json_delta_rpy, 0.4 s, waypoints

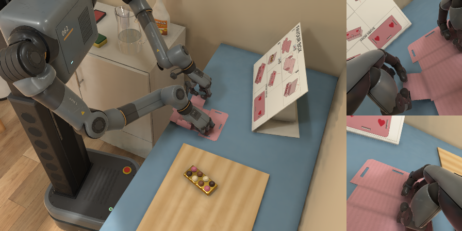R 532 115 0, 5 25 -97, 95 -32 -4, 4, tips 17 32 108, 25 60 109, 6 44 75, -13 40 66. L 492 259 27, 2 -3 -100, -100 3 -2, 4, tips 16 -29 108, 25 -56 108, 6 -44 68, -13 -41 61. Base. Camera 658 -809 1136, -17 63 -76, 96 26 0

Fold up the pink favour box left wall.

{"right": {"position": {"x": -0.9, "y": -1.2, "z": -4.8}, "rotation": {"roll": -0.6, "pitch": -0.3, "yaw": -0.7}, "grip": 0.08, "thumb": {"thumb_x": -0.8, "thumb_y": -4.0, "thumb_z": 2.8}, "index": {"index_x": -0.2, "index_y": -0.1, "index_z": -0.7}, "middle": {"middle_x": 0.0, "middle_y": 0.2, "middle_z": -0.7}, "ring": {"ring_x": -0.2, "ring_y": 0.0, "ring_z": 0.1}}, "left": {"position": {"x": -4.4, "y": -21.9, "z": 10.0}, "rotation": {"roll": -10.5, "pitch": 2.0, "yaw": -0.2}, "grip": 0.01, "thumb": {"thumb_x": 1.2, "thumb_y": -2.4, "thumb_z": -1.2}, "index": {"index_x": 0.0, "index_y": 1.9, "index_z": 0.0}, "middle": {"middle_x": 0.0, "middle_y": 0.0, "middle_z": 1.0}, "ring": {"ring_x": 0.1, "ring_y": -0.1, "ring_z": 0.0}}}
